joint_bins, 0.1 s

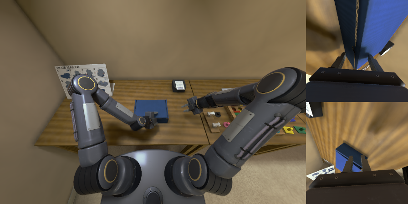R joints 12 29 -11 112 37 33 5, 459 -233 140, 27 47 -84, -79 -39 -47, 24. L joints 7 60 27 130 15 -42 59, 412 -26 83, 52 -50 -69, 80 0 60, 70. Torso joints 528. Base. Head 0 53. Camera 47 -1 773, 60 0 -80, 0 -100 0

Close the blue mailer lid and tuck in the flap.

102 132 109 126 114 117 157 56 129 132 127 127 125 126 128 162 128 128 128 128 128 128
